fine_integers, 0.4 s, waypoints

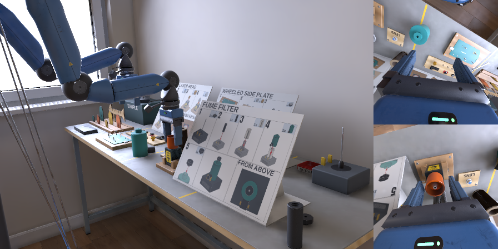R 447 -365 875, 0 0 -100, 25 97 0, 62. L 506 -53 990, 0 0 -100, 0 100 0, 94. Base. Camera -409 -1196 1208, 73 65 -23, 65 -76 -5
44678,-36496,87471,4036,31136,15,6200,50614,-5337,99016,-1,-31416,-4,9400,0,0,0

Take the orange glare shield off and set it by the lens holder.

44695,-36503,86738,4028,31091,2,6200,50557,-5311,99064,-1,-31418,0,9400,-4,1,0
